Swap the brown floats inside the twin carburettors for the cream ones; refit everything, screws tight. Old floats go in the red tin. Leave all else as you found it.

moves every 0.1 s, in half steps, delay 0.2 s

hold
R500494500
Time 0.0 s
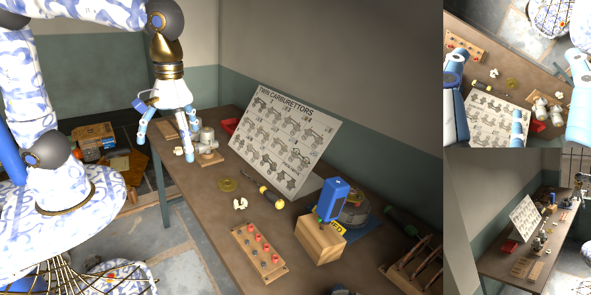C531 R476570374500600500449500586142t500418647i571541647m429541647e395501386

R500480500e500482500
R500466500e500464500
R500462500e500456500
R500470500e500466500
hold
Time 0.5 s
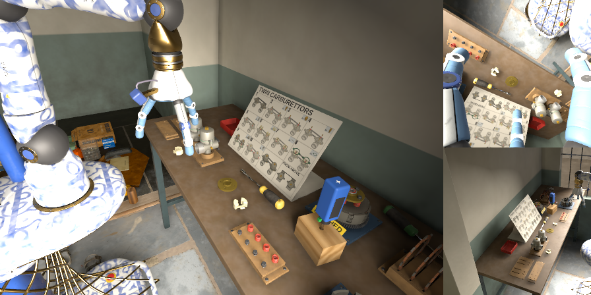C531 R476563374500600500449500586142t500418647i571541647m429541647e395494386

hold
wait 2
R500498500
hold
B504499500
B513496500
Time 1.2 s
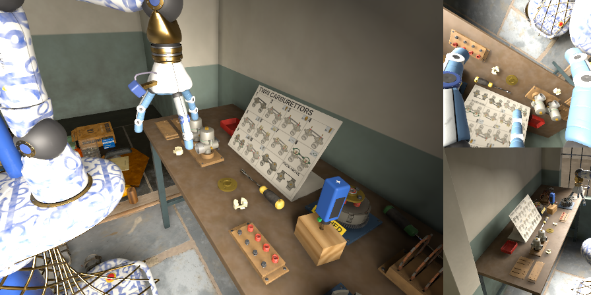C531 R476562374500600500449500586142t500418647i571541647m429541647e395493386

B522493500
B530490500
B536488500
B540487500
B542486501
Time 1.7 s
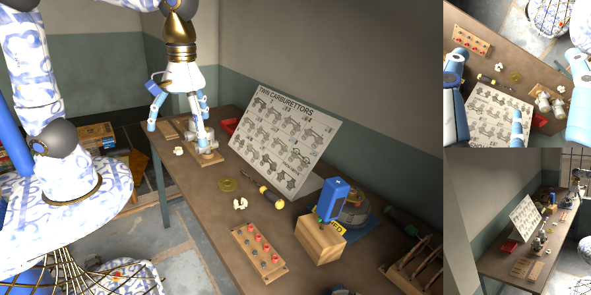C531 R486562377500600500449500586142t500418647i571541647m429541647e408493389

B541487501
B538488500
B533489500
B525491500
B516495500
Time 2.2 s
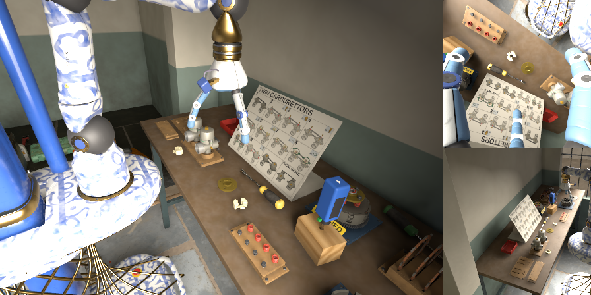C531 R509562382500600500449500586142t500418647i571541647m429541647e430493394

B507498500
hold
hold
hold
hold
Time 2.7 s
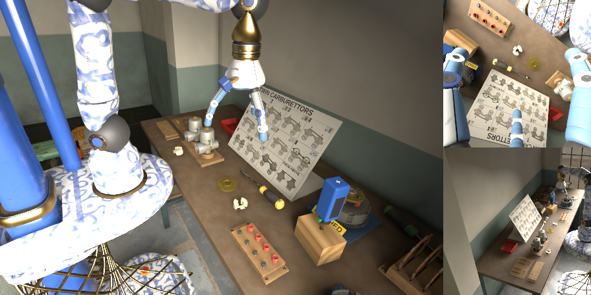C531 R515562383500600500449500586142t500418647i571541647m429541647e434493395

hold
hold
hold
R502500499500504500500
R504498499500508500500
R506498498500514500500
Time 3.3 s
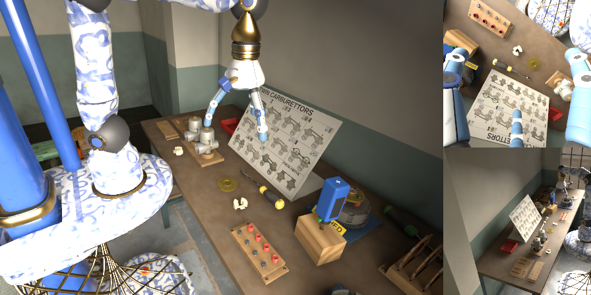C531 R515562383500600500450500586142t500418647i571541647m429541647e434493395

R508498498500522500500
R511498495500530500500
R513498494500536500500
R517496493500542500500
R519496493500548500500
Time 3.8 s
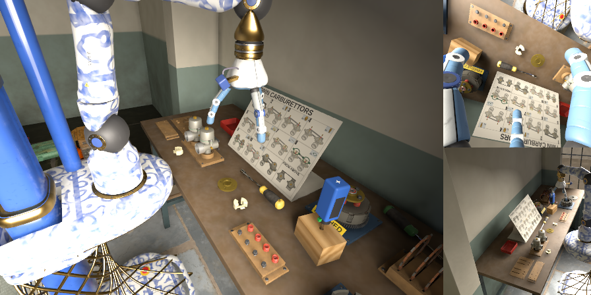C531 R517561382500600500468500595142t500418647i571541647m429541647e437493394

R521496492500554500500
R521496492500560500500
R525496491500566500500
R526498489500570500500
R528498488500576500500
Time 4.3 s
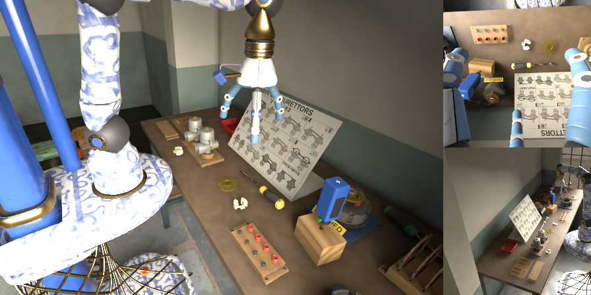C531 R522560380500600500519500598142t500418647i571541647m429541647e443494393

R528496488499580498500
R530498488499582498500e526508489
R529498486500586500500e529510486
R531500483500590500500e530510489
R531500485500592500500e531512491
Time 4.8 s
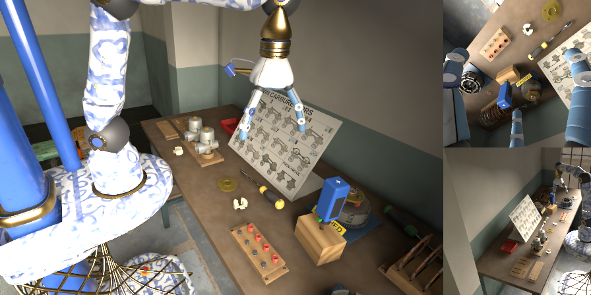C531 R530560377500600500580500559142t500418647i571541647m429541647e451496391

R531500485500594500500e531512491
R531502483499594498500e531514491
R531504483499596498500e529514492
R529504484500596500500e531514491
R529504484500596500500e530514489
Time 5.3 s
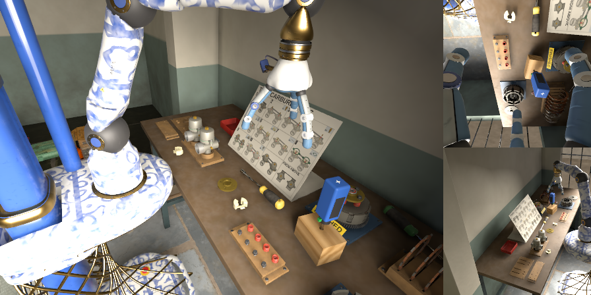C531 R539560373500600500597500476142t500418647i571541647m429541647e460500389

R529504484499594498500e528516490
R529504484499592498500e526518491
R527506484500592500500e528518490
R525506485500590500500e526516491
R524506483499586498500e523516492
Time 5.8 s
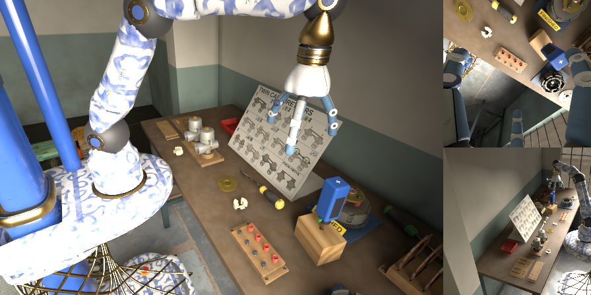C531 R547561368500600500541500409142t500418647i571541647m429541647e468505386

R522506483499582498500e523516492
R521508486500580500500e523516492
R520508488500576500500e520516490
R517508487498570501500e516516491
R515508487498564501500e517516493
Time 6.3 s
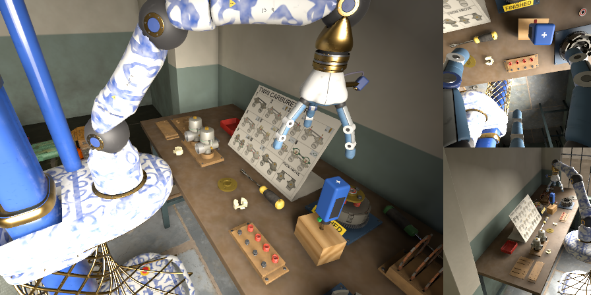C531 R553563364500600501464500407142t500418647i571541647m429541647e475510384

R514506490499560498500e513512494
R512506490499554498500e511512495
R510504491500548500500e513512494
R510504491500542500500e511510495
R509506493500536500500e509508495
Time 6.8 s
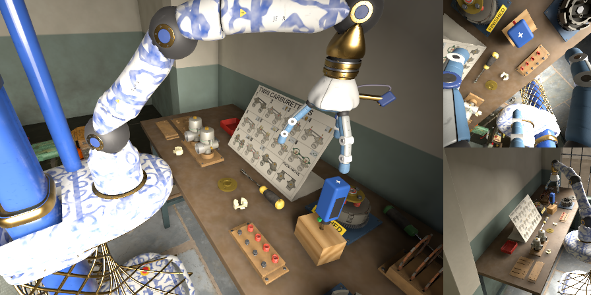C531 R557565361500600500419500441142t500418647i571541647m429541647e479514382

R507504496500528500500
R505502496500520500500
R503502497500514500500
R501500498499508498500
hold
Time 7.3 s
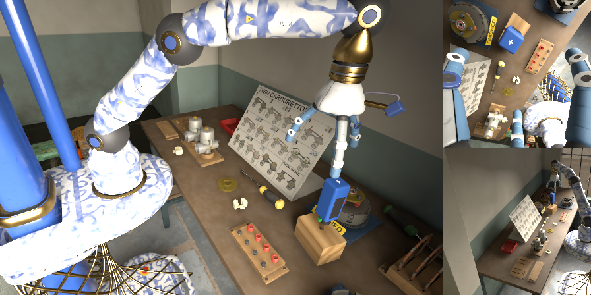C531 R559566359500600500406500466142t500418647i571541647m429541647e481516381

R500498500500500500500
R500500500
hold
R502502499t500503500i497498500m503498500
R512512497t500509500i493496500m508496500
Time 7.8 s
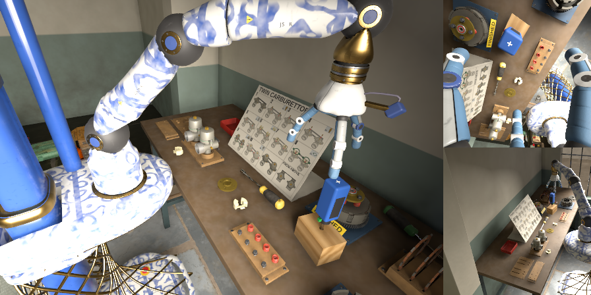C531 R559566359500600500405500468142t500418647i571541647m429541647e481515381

R525524491500502500500t500512500i490494500m510494500
R536536486t500510500i491495500m509495500
R539542485500502500500t500507500i491495500m509495500
R532536487t500506500i491495500m509495500
R523522492t500505500i491495500m509495500
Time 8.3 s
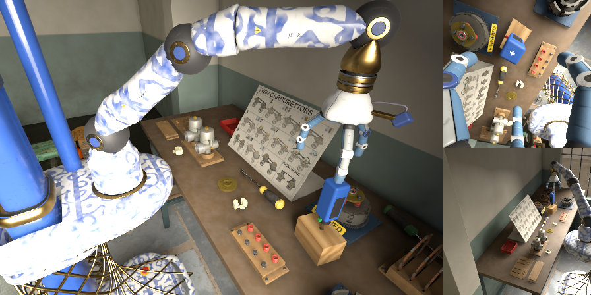C531 R565572357500600500405500469121t500431647i559534647m441534647e489524379

R512508497t500506500i491495500m509495500
Rt500507500i491495500m509494500
R500500500t500508500i492495500m508495500
Rt500508500i496498500m504498500
Rt500508500i497498500m503499500
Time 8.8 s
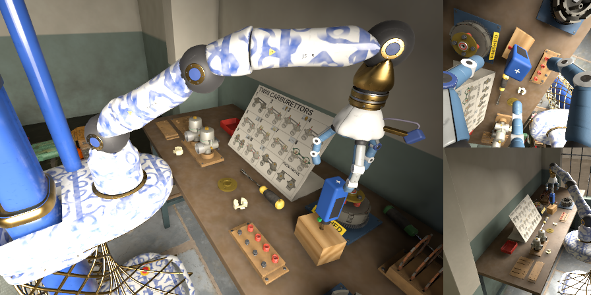C531 R569577356500600500405500470094t500441647i546527647m454526647e492529378

Rt500499499i496498499m504498499
Rt500509499i481489496m519489496
Rt500501500i499500500m500499500
Rt500504500i504502501m495502501
hold
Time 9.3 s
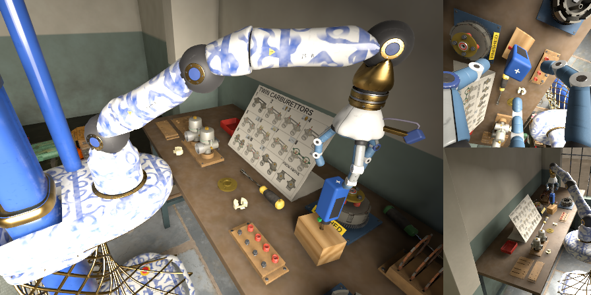C531 R569577356500600500405500470068t500451646i533519645m467519645e492529378

Rt500501500m496503500
Ri502501500
R498508501
R498522499500502500500
R499538498
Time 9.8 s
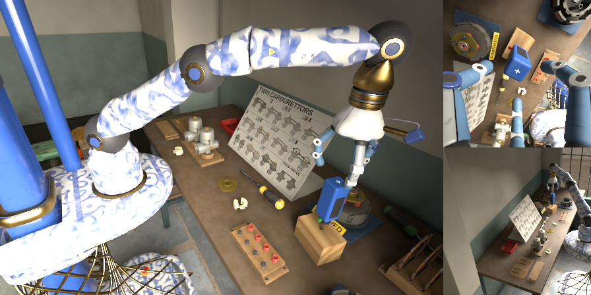C531 R569577356500600500405500470079t500452647i541524647m459524647e492528378

R502554499
R502564499
R500568500
R500568500
R500564500e500504494
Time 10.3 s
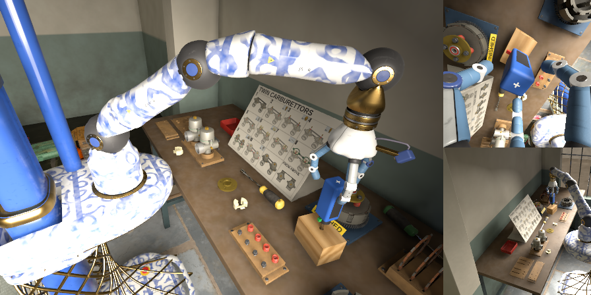C531 R569591355500600500404500470080t500452647i541524647m458524647e491527379

R500554500
R500536500
R500520500
R500508500
R500502500
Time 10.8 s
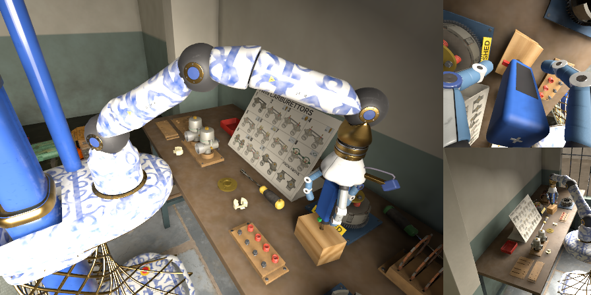C531 R569605355500600500404500470080t500452647i541524647m458524647e492528378

hold
hold
Rt500505500i496498500m504497500
Rt500511500i491495500m509495500
Rt500512500i490494500m510494500
Rt500512500i489494500m510494500
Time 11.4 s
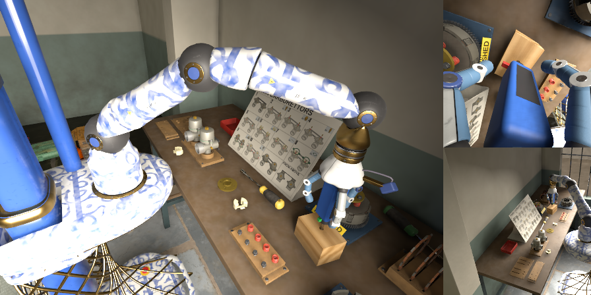C531 R569606355500600500404500470075t500455647i540523647m460523647e491528378

Rt500512500i489494500m510494500
Rt500504500i493496500
Rt500508497i489494496m511494496
Rt500517493i476486488m524487489
Rt500527486i465480477m535480478
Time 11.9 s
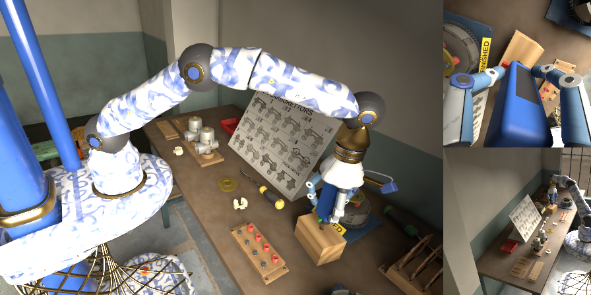C531 R569606355500600500404500470046t500471647i527516647m472516647e491528378

Rt500529484i462479473m538479474
R500498500500494500500t500528485i462480474
R500496500500480500500m538481475
R499496498500462500500
R499498498500446500500
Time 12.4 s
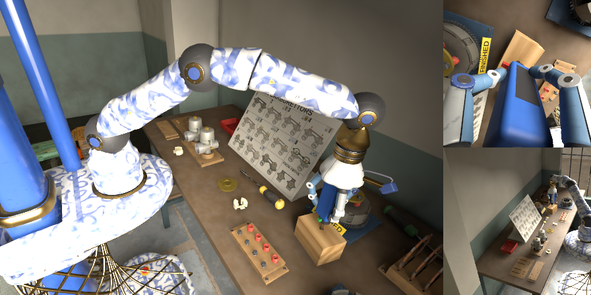C531 R569606356500600500406500467039t500475645i525513646m474513646e492528378

R500498500500434500500
R500498500499432498500
R500498500499432498500
R499496498500432500500
R500496500500438500500
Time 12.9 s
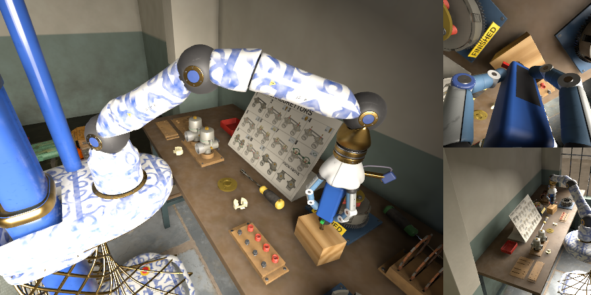C531 R569606355500600500437500422039t500475645i525513646m474514646e491528376

R500498500500450500500
R500498500500468500500
R500498500i462481474m538481474
hold
R500498500499500498500
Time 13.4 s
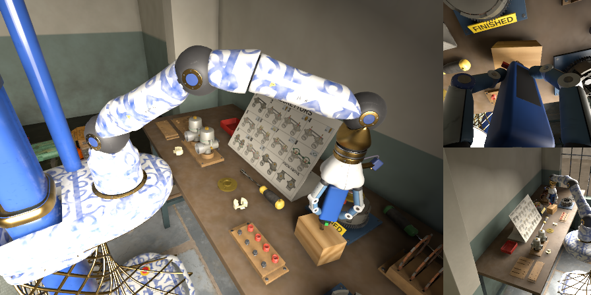C531 R569606355500600500478500403039t500475644i525513646m474514646e491529374

hold
hold
Rt500516494i476489489m524488489
Rt500501500i497499500m503499500
Rt500499500i501500500m499500500
Rt500499500i501500500m499501500
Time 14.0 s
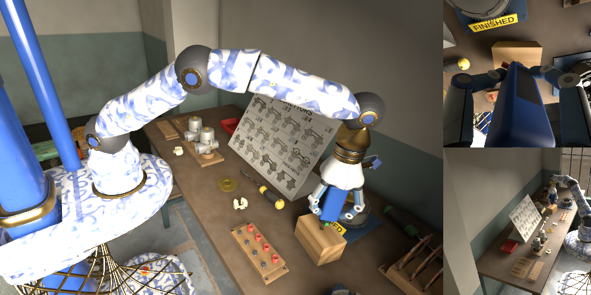C531 R569606355500600500478500402041t500474645i526514646m473514646e490528374

Rt500499499i501501499m499501499
Rt500498499i501501499
Rt500490501i506505500m494504500
Rt500484501i511507500m487509500
Rt500484502i512508501m488508501
Rt500489501
hold
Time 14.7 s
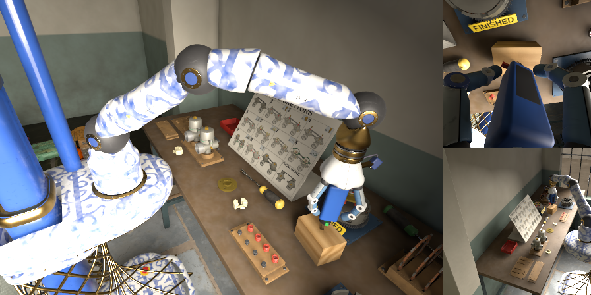C531 R569606355500600500478500402065t500460646i535520646m463520646e490528374

Rm499501500
R501496502494500502500
R500490508485500504500
R503486520471500508500
R507486531455500510500
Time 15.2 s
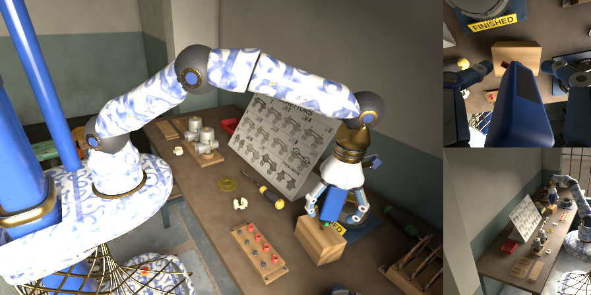C531 R569605356499600497478497403080t500452647i541524647m458524647e491528376

R508486535444500514500e524516580
R508484535444500514500
R508488529451500510500
R506490521464500506500
R504494513478500504500
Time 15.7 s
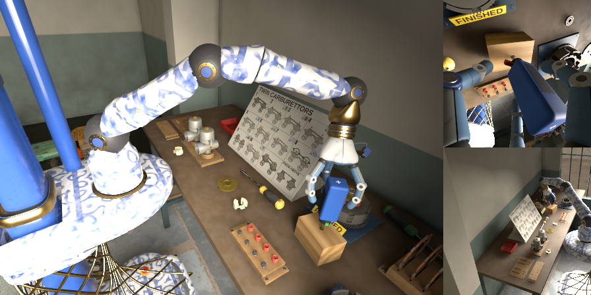C531 R570601362490589456481455413080t500452647i541524647m458524647e497532396

hold
hold
hold
R496512495t500502500i498499500m502499500
R496524487t500505500i496497500m504498500
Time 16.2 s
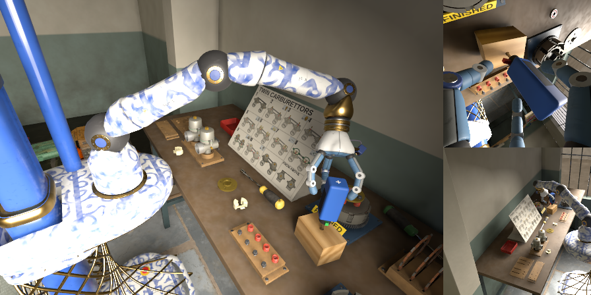C531 R571600364488582444482443420080t500452647i541524647m458524647e498535400

R495534481t500505500
R494540477t500505500i496497500m504497500
R495534481500498500500i496498499m504498499
R496524487t500511498i486492497m514492497
R496512495t500502500i498499500m502499500
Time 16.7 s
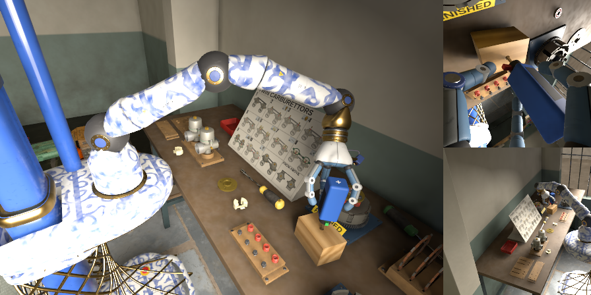C531 R570608360488582444482443420069t500458647i537521647m462522647e498535398

Rt500498500i502501501
hold
Rt500498500i503502500
hold
Rt500505500i494497500m505497500
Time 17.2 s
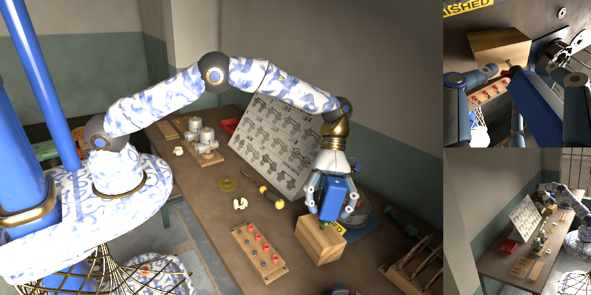C531 R569610359488582444483443420063t500460646i534519647m466520646e498535398

Rt500511500i490494500m510494500
Rt500511500i490494500m510494500
Rt500512500i489494500m510494500
Rt500505498i492496497m507496497
Rt500517493i476486488m524486488
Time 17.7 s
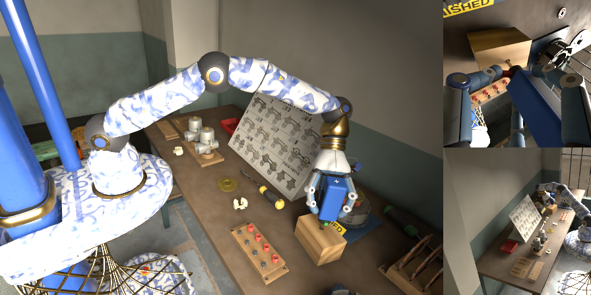C531 R569610359488582444483443420048t500468647i527516647m472516647e498535398

Rt500529485i463479474m538479474
Rt500529484i460479471m540479471
Rt500519489m540481472
Ri460482472
Rm540482472
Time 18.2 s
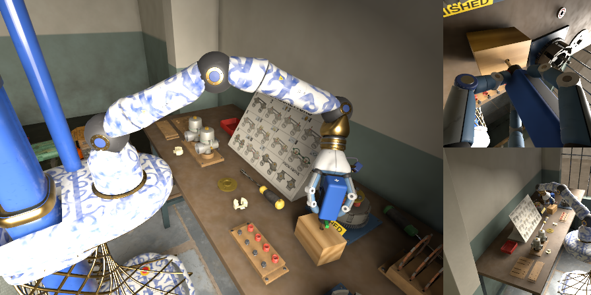C531 R569610359488582444483443420033t500482642i525510645m474511645e498535398

hold
Ri460483472
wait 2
Rt500509495i477490489m523490489
Rt500499500i499500500m501500500
Ri501500500m499500500
Rt500499500i501501500m499500500
Rt500498500m499500500
Rt500497500i501501499m499501499
Rt500488502i506505500m493506500
Rt500486503i507508500m494507500
Rt500487504i505506501m496505501
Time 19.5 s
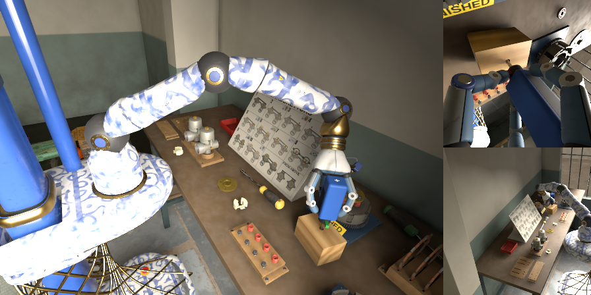C531 R569610359488582444483443420044t500476643i530513646m470514645e498535398

Ri502503501
R500494500504500499500t500496502m500501501
R499488498512500499500t500498500
R498484494524500495500
R499482490535500492500t500499500
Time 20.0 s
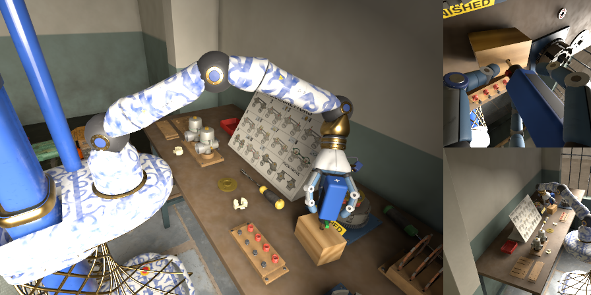C531 R569609359489584447482446418062t500462647i534519647m466519647e498534396

R497484488543500490500
R496490485547500489500
R498492484545500490500
R498494486541500491500
R499496490531500493500
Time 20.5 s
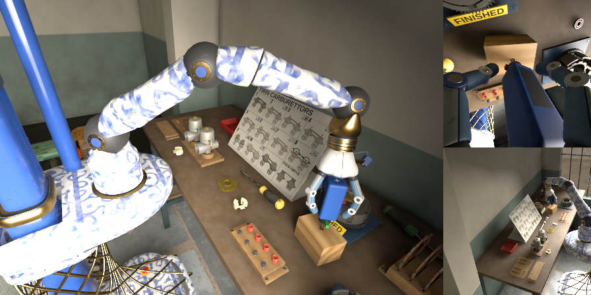C531 R569606357496598482479481404062t500461647i534519647m466519647e492528381

R498496492522500496500
R499498496513500496500
R499500498506500498500
hold
R500500500
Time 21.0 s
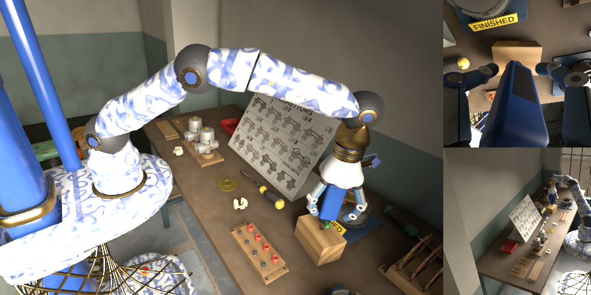C531 R569605355500600500479500402062t500461647i534519647m466519647e490528374

hold
Rt500506500i495498500m505497500
Rt500511500i490495500m510495500
Rt500512500i489494500m511494500
Rt500504499i494497498m506497498
Rt500513494i482490492m519489491
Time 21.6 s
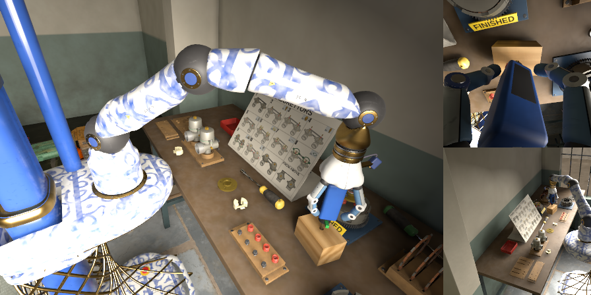C531 R569606355500600500479500402048t500469647i528516647m472516647e490528374

Rt500525487i468482480m533481479
Rt500531483i462479474m539478473
R500494500t500530484i462479474m539478473
R500490500i462479474
R500486500
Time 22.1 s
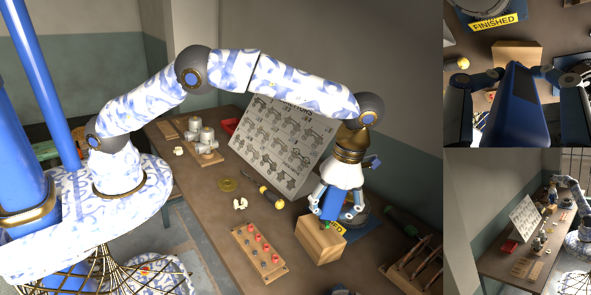C531 R569606355500600500479500402041t500473645i526514645m474514646e490528374

R498472501
R498450501
R498428501
R501416502
R492418515500498500500
